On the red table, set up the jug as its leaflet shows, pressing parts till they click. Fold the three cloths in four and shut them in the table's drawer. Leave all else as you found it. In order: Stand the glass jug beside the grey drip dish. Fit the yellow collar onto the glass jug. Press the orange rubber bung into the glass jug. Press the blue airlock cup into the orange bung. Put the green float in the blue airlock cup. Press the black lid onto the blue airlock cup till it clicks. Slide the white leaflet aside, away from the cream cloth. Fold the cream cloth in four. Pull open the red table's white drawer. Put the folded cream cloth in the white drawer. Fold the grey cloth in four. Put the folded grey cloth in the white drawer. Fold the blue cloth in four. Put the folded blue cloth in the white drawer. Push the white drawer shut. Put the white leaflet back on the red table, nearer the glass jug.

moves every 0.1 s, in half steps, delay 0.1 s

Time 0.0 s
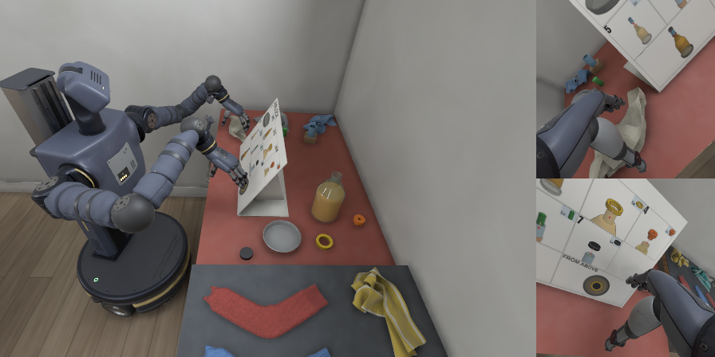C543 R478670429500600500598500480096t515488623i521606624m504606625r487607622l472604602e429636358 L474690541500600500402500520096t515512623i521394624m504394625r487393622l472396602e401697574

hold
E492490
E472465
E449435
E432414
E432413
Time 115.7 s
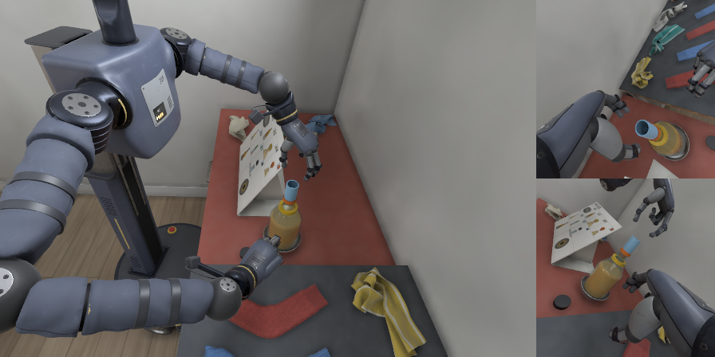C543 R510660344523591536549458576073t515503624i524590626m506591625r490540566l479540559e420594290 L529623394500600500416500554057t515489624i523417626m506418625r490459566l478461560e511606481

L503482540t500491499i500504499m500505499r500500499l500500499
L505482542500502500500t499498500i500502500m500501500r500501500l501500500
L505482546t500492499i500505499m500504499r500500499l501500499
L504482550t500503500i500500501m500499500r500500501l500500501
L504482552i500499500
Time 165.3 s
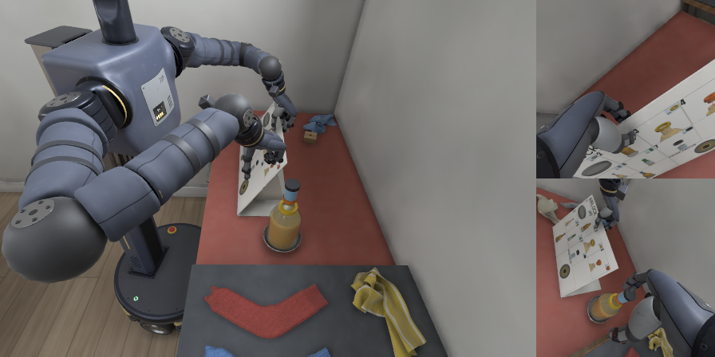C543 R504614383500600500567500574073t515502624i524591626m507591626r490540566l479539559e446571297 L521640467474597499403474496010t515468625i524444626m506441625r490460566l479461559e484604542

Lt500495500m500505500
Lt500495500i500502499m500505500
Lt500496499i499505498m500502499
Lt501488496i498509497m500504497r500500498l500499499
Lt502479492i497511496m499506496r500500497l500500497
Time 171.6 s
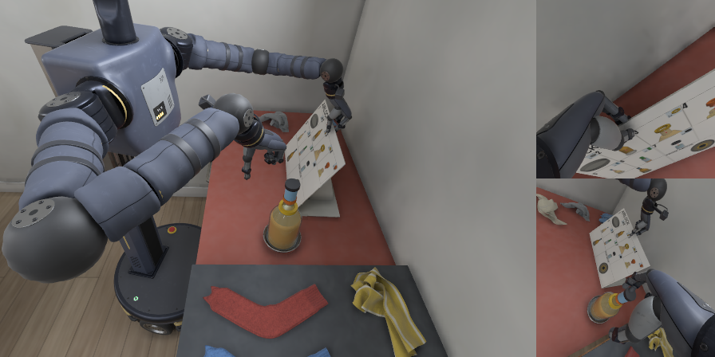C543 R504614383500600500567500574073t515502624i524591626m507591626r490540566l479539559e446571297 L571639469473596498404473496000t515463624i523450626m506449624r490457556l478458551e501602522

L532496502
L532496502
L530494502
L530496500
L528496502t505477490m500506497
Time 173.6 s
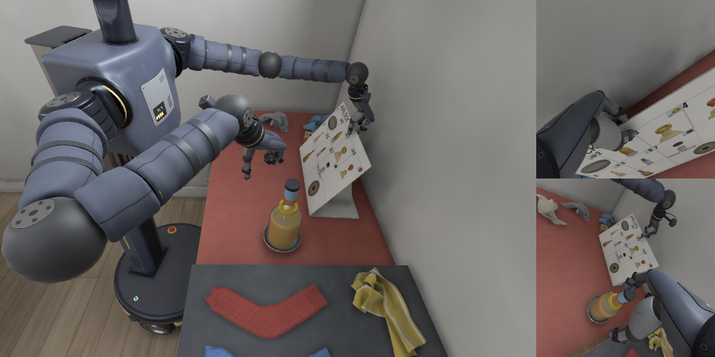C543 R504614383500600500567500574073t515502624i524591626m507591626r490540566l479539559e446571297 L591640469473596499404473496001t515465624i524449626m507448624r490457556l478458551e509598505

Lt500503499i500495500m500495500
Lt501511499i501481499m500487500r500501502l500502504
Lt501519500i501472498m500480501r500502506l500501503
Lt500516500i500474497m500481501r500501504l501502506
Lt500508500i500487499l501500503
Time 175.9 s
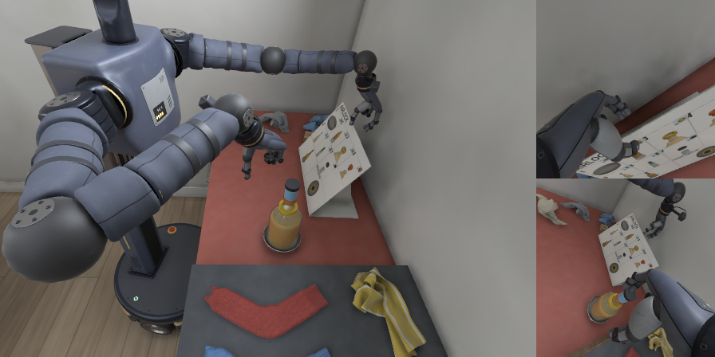C543 R504614383500600500567500574073t515502624i524591626m507591626r490540566l479539559e446571297 L595630469474596499404474496047t515485624i524422625m507423625r490460566l479461560e511591500

L488464501e497484514
L488468501e497484514
L492480501
hold
hold
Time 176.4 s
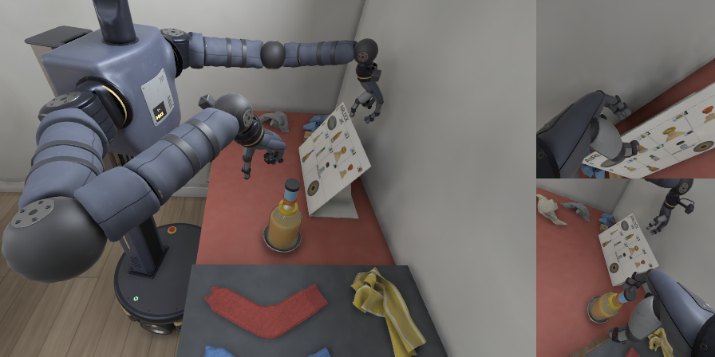C543 R504614383500600500567500574073t515502624i524591626m507591626r490540566l479539559e446571297 L593622469474597499404474496047t515485624i524422625m507423625r490460566l479461560e511588502

hold
hold
R500500496500506500500 L484496501498504498500
R503502492500514500500 L466492503498506496500
R505502488500518500500 L454488503500506494500
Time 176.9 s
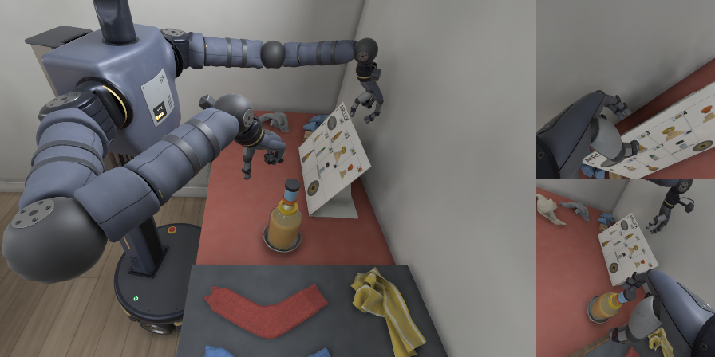C543 R504614382500600500569500573073t515502624i524591626m507591626r490540566l479539559e445571297 L592622469474597499403474497047t515485624i524422625m507423625r490460566l479461560e511588504

R505502488500522500500 L448486502500506494500
R507504485500524500500 L442486502500508494500
R509504483500526500500 L436488501498508494500
R509504481500528500500 L432486501498510494500
R509504483500528498500e496490500 L430488501500510494500e468502557
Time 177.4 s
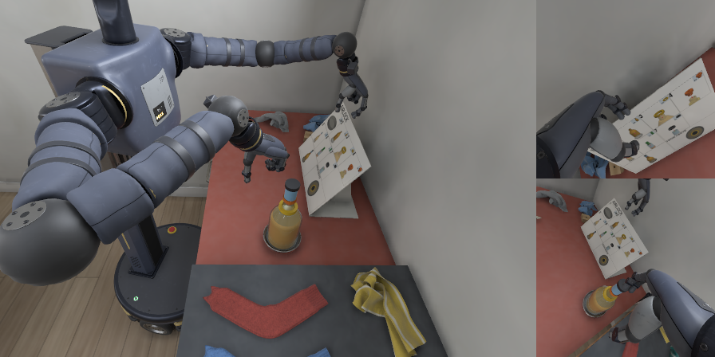C543 R506615379500600500582500557073t515502624i524591626m507591626r490540566l479539559e444571296 L577619470481598500402481503047t515485624i524422625m507423625r490460566l479461560e504593520

R509504483498528498500 L428490499500510494500e466504553
R507502481498528500500 L426490498498510494500e467504547
R509504481500528500500 L423494496497512492500
R509504483500528500500 L425496494497512492500
R507504485500524500500 L427498493500510494500
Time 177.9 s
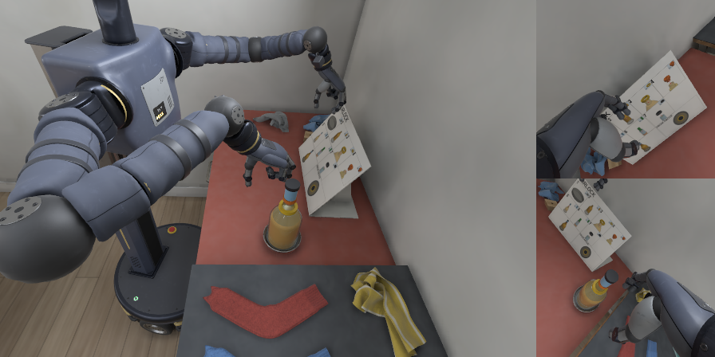C543 R508616374500600500594500533073t515502624i524591626m507591626r490540566l479539559e443570296 L558616469489599500402489513047t515485624i524422625m507423625r490460566l479461560e495595534

R507502487500522500500 L427500493500510494500
R505504488500520500500 L431502493498510494500
R505502490498516500500 L435502493498508494500
L439502493500508494500
R502500498500502500500 L445502494500508494500
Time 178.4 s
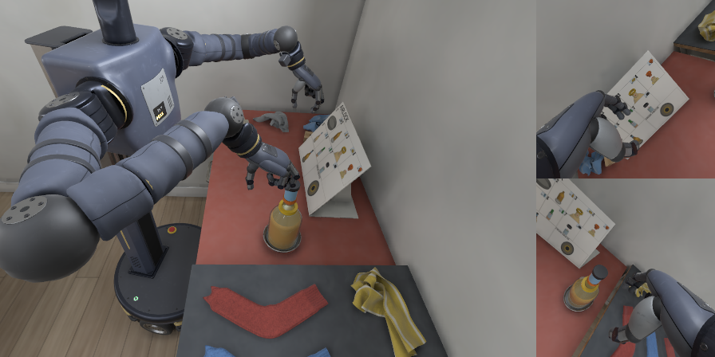C543 R510617370500600500599500513073t515502624i524591626m507591626r490540566l479539559e444570297 L539616468496600500403496522047t515485624i524422625m507423625r490460566l479461560e486596543

R500500500 L452502496498508496500
L460502495498506498500
L478502498
hold
hold
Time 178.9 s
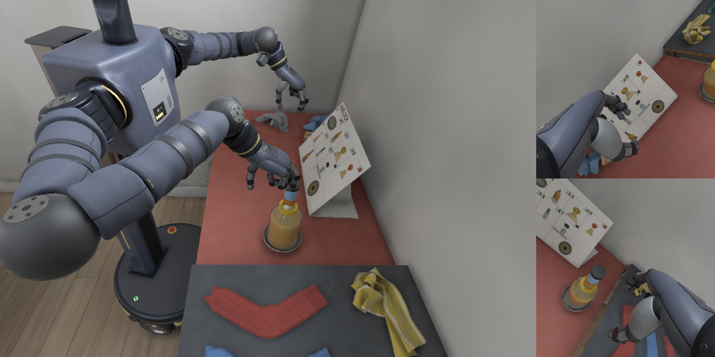C543 R510617370500600500599500512073t515502624i524591626m507591626r490540566l479539559e444570297 L527617466500600499404500527047t515485624i524422625m507423625r490460566l479461560e481595547

hold
B500500499
B500500493
B500500482
B500500468
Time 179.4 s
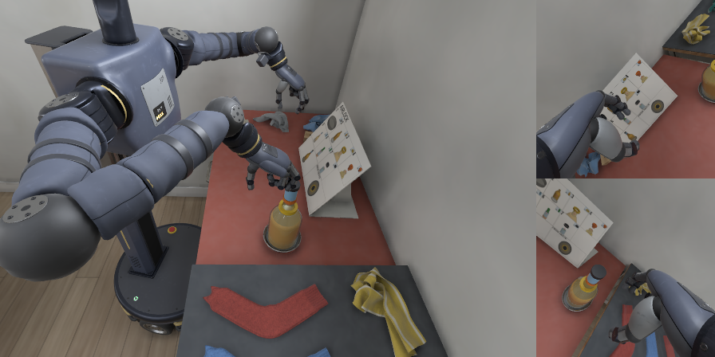C543 R510617370500600500599500512073t515502624i524591626m507591626r490540566l479539559e443570296 L528617466499600499404500528047t515485624i524422625m507423625r490460566l479461560e482595546

R500500496 L499498494 B500500456
R497500494 B500500446
R497500496500502500500 B500500438
R498500498 B500500431
L500500500 B500500426
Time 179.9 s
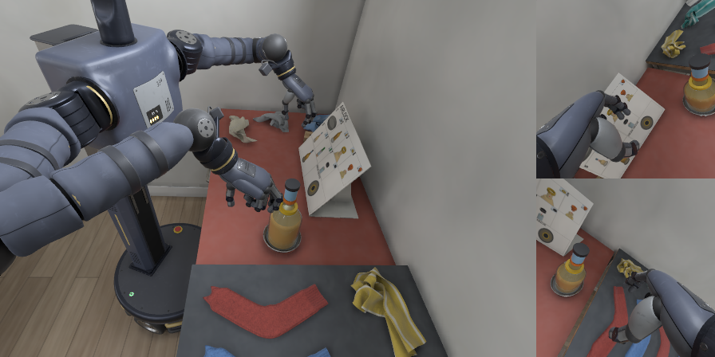C543 R498617352500600500600500494073t515502624i524591626m507591626r490540566l479539559e420570292 L532617443499600499410500544047t515485624i524422625m507423625r490460566l479461560e501595531

B500500424
B500500424
B500500426
L498500501499502498500 B500500430
B500500437
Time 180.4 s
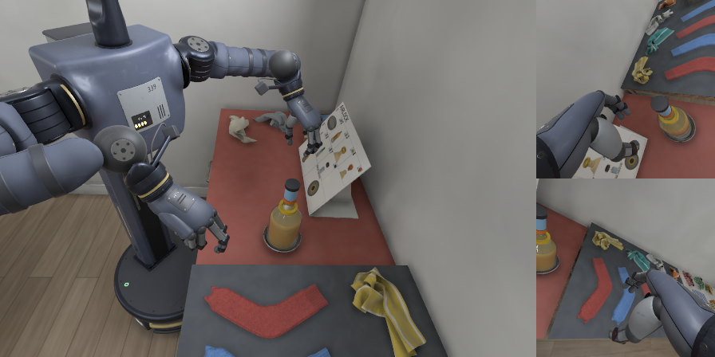C543 R472617329500600500594500466073t515502624i524591626m507591626r490540566l479539559e380570293 L531617407499600500426500567047t515485624i524422625m507423625r490460566l479461560e526595500

L499500503500500500500 B500500446
B500500456
B500500468
R503500503 B500500480
L503500503 B499500492
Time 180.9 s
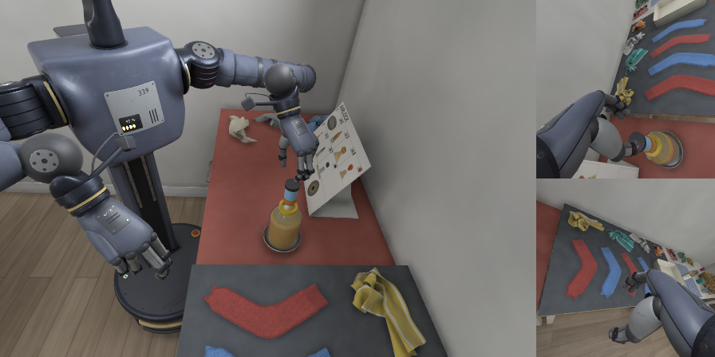C543 R452617318500600500586500449073t515502624i524591626m507591626r490540566l479539559e355570300 L524617384499600500441500581047t515485624i524422625m507423625r490460566l479461560e536595476

B491500499
R501498501 B478500502
L495496507 B463500502
R491494508499498499500 B452500501
B444500501
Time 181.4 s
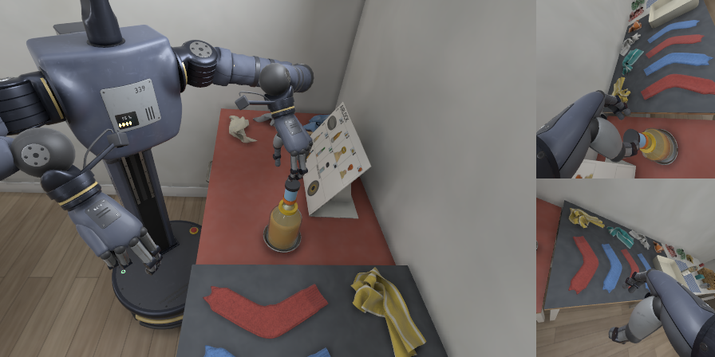C543 R446618323499600501585501448073t515502624i524591626m507591626r490540566l479539560e348570307 L519618388499600500442499581047t515485624i524422625m507423625r490460566l479461560e531595481

B441500500
B443500500
B450500500
B459500501
B471500501
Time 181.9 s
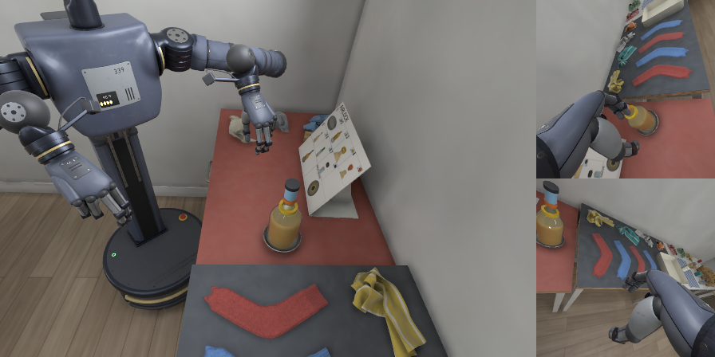C543 R425617346500600500586500449073t515502624i524591626m507591626r490540566l479539560e328570329 L497616412499600499442500581047t515485624i524422625m507423625r490460566l479461560e511595503

B486500500
B497500505
R507504493 B501500517
B501500533
L500500506500498500500 B501500547
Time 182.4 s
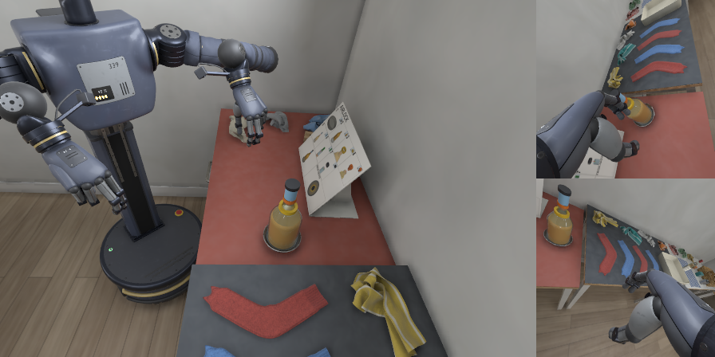C543 R422617352500600500587500450073t515502624i524591626m507591626r490540566l479539560e325570334 L494617419499600500440500580047t515485624i524422625m507423625r490460566l479461560e505595512

R499496508 L498498510 B500500558
R502498506 B500500566
L503500501 B500500571
B500500573
B500500572
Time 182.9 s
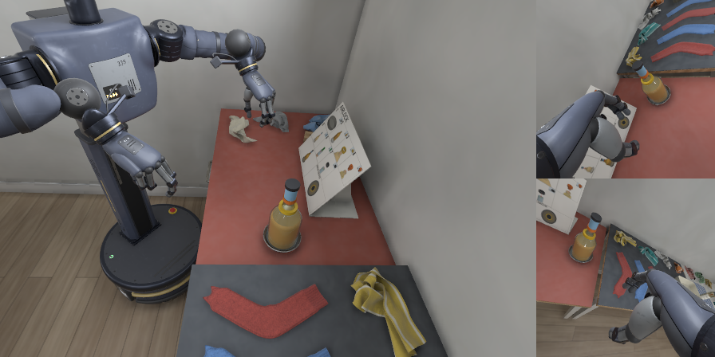C543 R446617367500600500596500471073t515502624i524591626m507591626r490540566l479539560e356570326 L501617447500600499423500564047t515485624i524422625m507423625r490460566l479461560e491595540

B500500568
B500500561
B500500550
B500500538
R499500496 L499500496 B500500524
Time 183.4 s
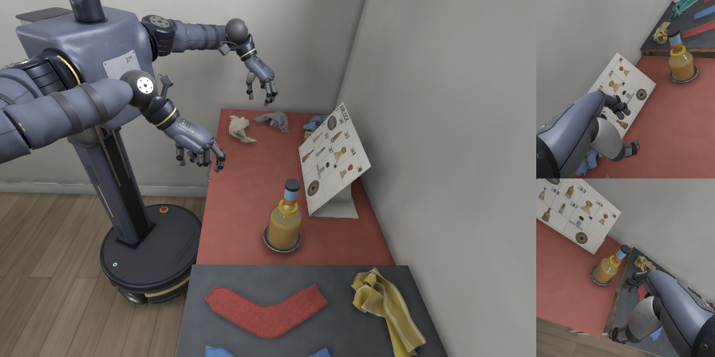C543 R467617387500600500600500495073t515502624i524591626m507591626r490540566l479539560e390570326 L501617479500600499410500544047t515485624i524422625m507423625r490460566l479461560e470595566

B500500510
R497500497 L499498496 B500500502
B500500501
R500500498 L500500498 B500500503
B500500505
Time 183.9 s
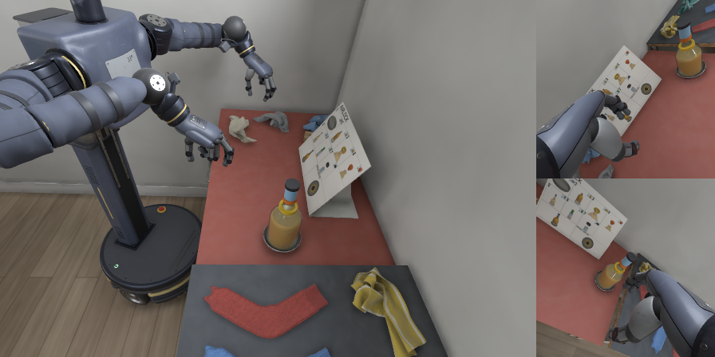C543 R470617391500600500600500499073t515502624i524591626m507591626r490540566l479539560e395570327 L500617484500600499408500540047t515485624i524422625m507423625r490460566l479461560e465595570

B500500507
B500500509
B500500510
B500500511
B500500512
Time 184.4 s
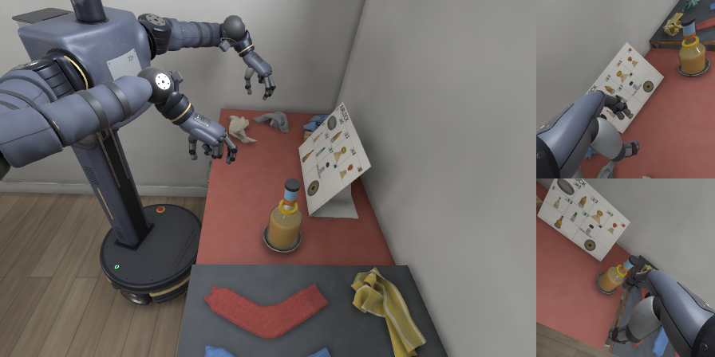C543 R472617393500600500600500502073t515502624i524591626m507591626r490540566l479539560e399570328 L500617487500600499407500537047t515485624i524422625m507423625r490460566l479461560e463595572

B500500513
B500500514
B500500515
B500500516
B500500516
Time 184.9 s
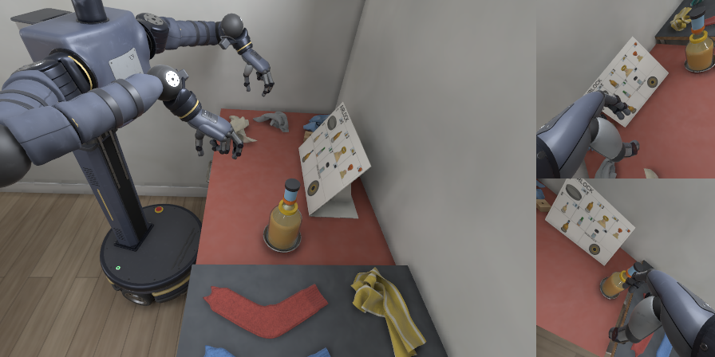C543 R476617399500600500600500507073t515502624i524591626m507591626r490540566l479539560e406570329 L498617494500600499405500532047t515485624i524422625m507423625r490460566l479461560e457595577

B500500517
B500500517
B500500518
B500500518
B500500518
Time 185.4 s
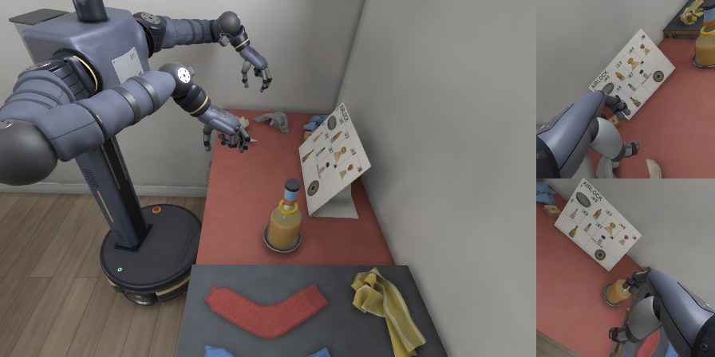C543 R480617405500600500599500513073t515502624i524591626m507591626r490540566l479539560e415570331 L496617502500600499404500526047t515485624i524422625m507423625r490460566l479461560e450595582

B500500517
B500500517
B500500517
B500500517
B500500516
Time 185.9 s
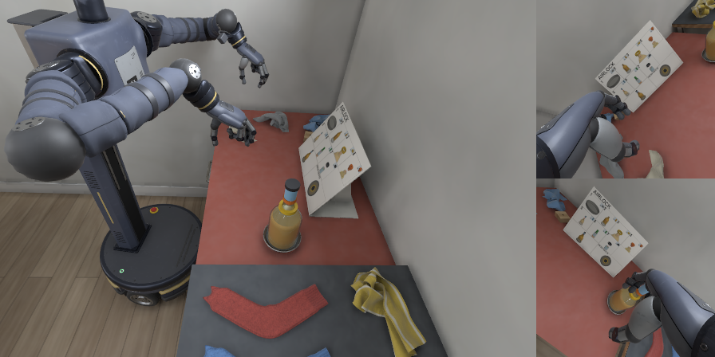C543 R484617412500600500598500520073t515502624i524591626m507591626r490540566l479539560e423570334 L494617510500600499402500520047t515485624i524422625m507423625r490460566l479461560e442595586

B500500515
B500500513
B500500512
B500500512
B500500511
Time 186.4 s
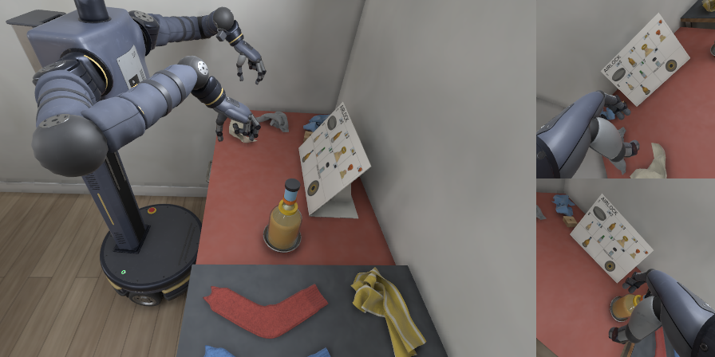C543 R486617418500600500597500525073t515502624i524591626m507591626r490540566l479539560e430570337 L491617516500600499401500515047t515485624i524422625m507423625r490460566l479461560e435595590

B500500509
B500500508
B500500507
B500500505
B500500503
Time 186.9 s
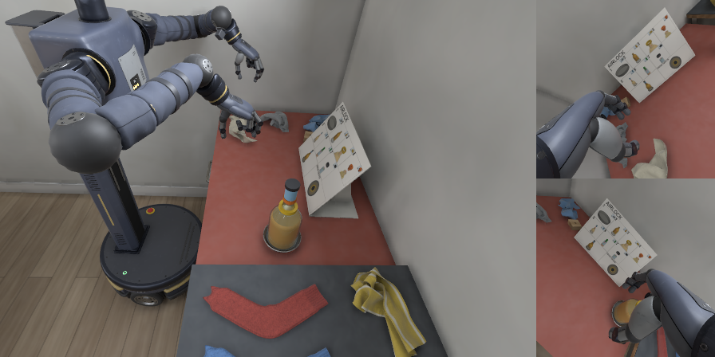C543 R488617422500600500596500528073t515502624i524591626m507591626r490540566l479539560e435570339 L489617520500600499401500511047t515485624i524422625m507423625r490460566l479461560e431595592

hold
hold
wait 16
R500502500 L500502500
R500514500e500514500 L500514500e500514500
R500530500e500530500 L500530500e500530500
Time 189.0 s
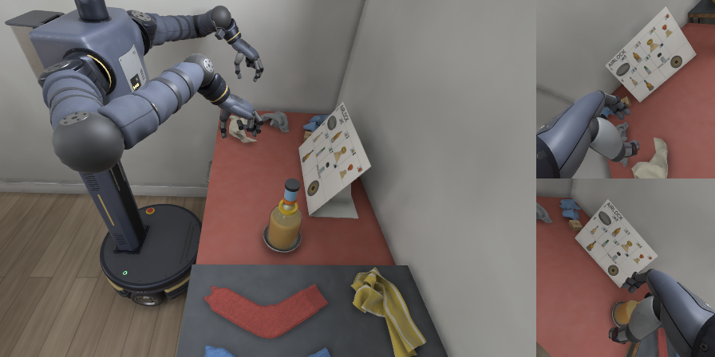C543 R488617423500600500596500529073t515502624i524591626m507591626r490540566l479539560e435570340 L489617521500600499401500511047t515485624i524422625m507423625r490460566l479461560e430595592

R500544500e500542500 L500544500e500542500
R500552500e500548500 L500552500e498546502
R500552500e500550500 L500552500e498548502
R500548500e500546500 L500548500e498546500
R500540500e500542500 L500540500e500542500
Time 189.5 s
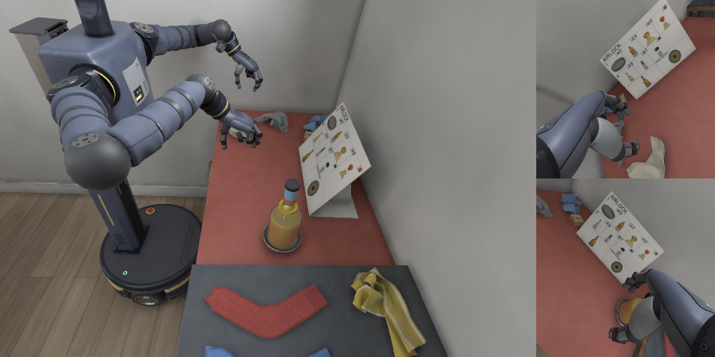C543 R488629423500600500596500529073t515502624i524591626m507591626r490540566l479539560e435581340 L489629521500600499401500511047t515485624i524422625m507423625r490460566l479461560e429606593

R498540500e500542500 L500540500e500542500
R500540500e500540500 L500540500e500540500
R500538500e500538500 L498538500e500540500
R500528500e498534500 L500528500e504536498
R500514500e498522500 L500514500e504522498
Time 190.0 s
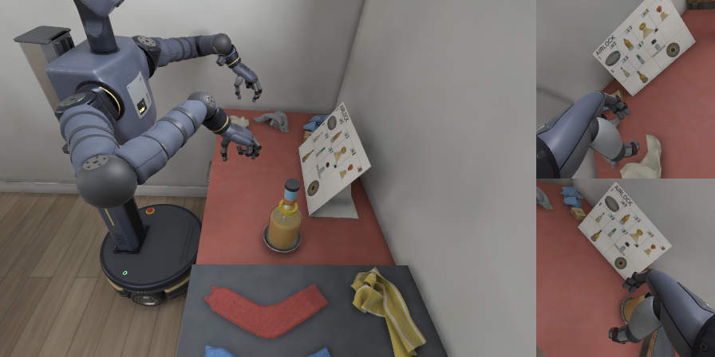C543 R488640423500600500596500529073t515502624i524591626m507591626r490540566l479539559e435592340 L489640521500600499401500511047t515485624i524422625m507423625r490460566l479461560e429618593

hold
hold
R498500500
hold
E501500
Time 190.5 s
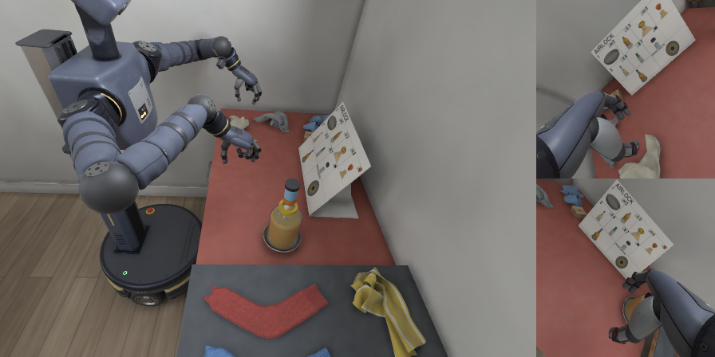C543 R488642423500600500596500529073t515502624i524591626m507591626r490540566l479539560e435595340 L489642521500600499401500511047t515485624i524422625m507423625r490460566l479461560e430620592

E512509
E532524
E547535
E545533
hold
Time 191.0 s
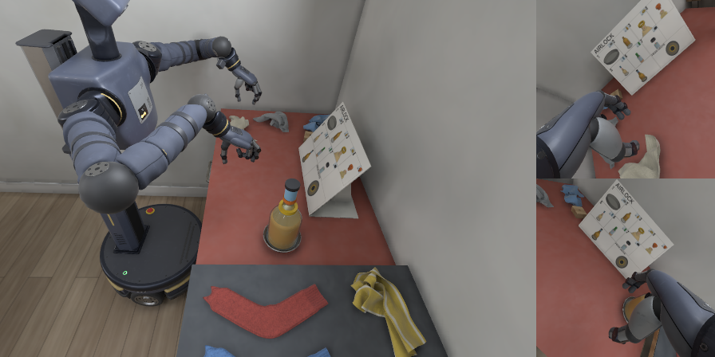C543 R488642423500600500596500529073t515502624i524591626m507591626r490540566l479539560e435595340 L489642521500600499401500511047t515485624i524422625m507423625r490460566l479461560e430620592

hold
hold
hold
hold
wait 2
Le504512495
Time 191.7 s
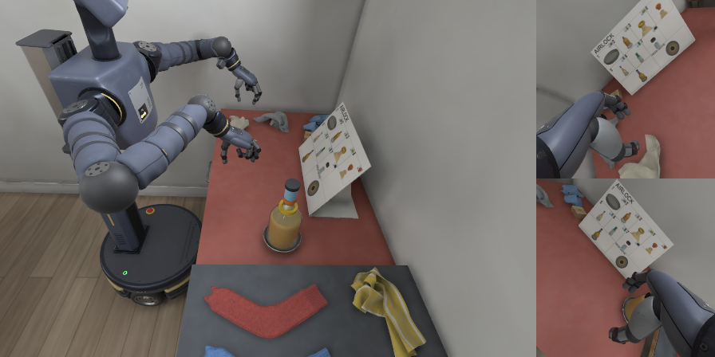C543 R488642423500600500596500529073t515502624i524591626m507591626r490540566l479539560e435595340 L489642521500600499401500511047t515485624i524422625m507423625r490460566l479461560e430620592

Le508534488
Le512552481
Le513558477
Le518560468
Le517564463
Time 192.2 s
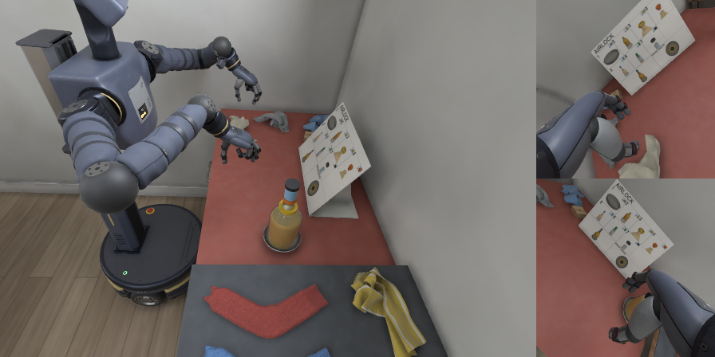C543 R488642423500600500596500529073t515502624i524591626m507591626r490540566l479539560e435595340 L489642521500600499401500511047t515485624i524422625m507423625r490460566l479461560e432630589

Le519566458
Le520566450
Le521566444
Le520560441
Le513538458
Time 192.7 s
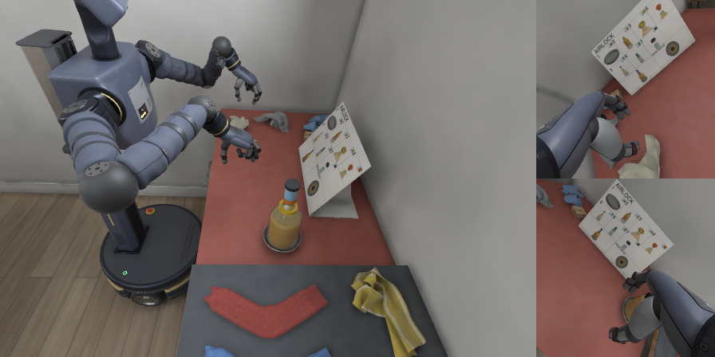C543 R488642423500600500596500529073t515502624i524591626m507591626r490540566l479539560e435595340 L489642521500600499401500511047t515485624i524422625m507423625r490460566l479461560e437648577

hold
hold
hold
L503510505500502500500t500495500i500505500m500504500e487496517
L505522510500506500500e471490535
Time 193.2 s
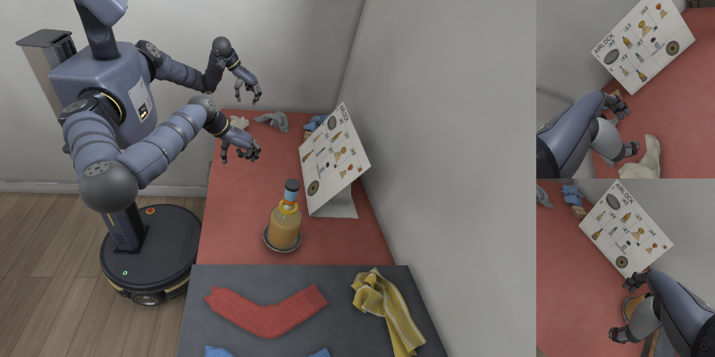C543 R488642423500600500596500529073t515502624i524591626m507591626r490540566l479539560e435595340 L489642521500600499401500511047t515484624i524423625m507423625r490460566l479461560e438652571

L507532512500508500500i500505500m500504500e462486543
L508536515500508500500t500497500i500505500m500504500e458486542
L508540515500508500500t500497500m500504500e457494531
L510542516500508500500t499497500
L509546517501510498500t499497500
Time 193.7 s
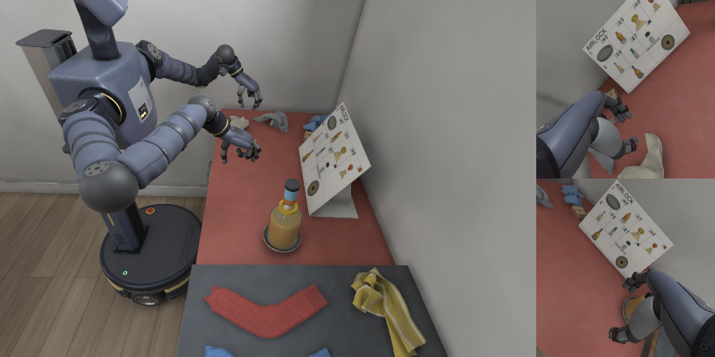C543 R488642423500600500596500529073t515502624i524591626m507591626r490540566l479539560e435595340 L491651525499600500402499518033t516478624i524431625m507430625r490460566l479461560e429650581

L509548517501510498500t500496500i500503500m500502500l500500499
L509550517500510500500t500498500i500501500m500501500l500499500
L508552515500510500500t501495499i500503499m500503499r500500499l500500499
L506554514500512500500t500501500i500499500m500499500r499500500l500500501
L507554512500512500500t500501500i500498500
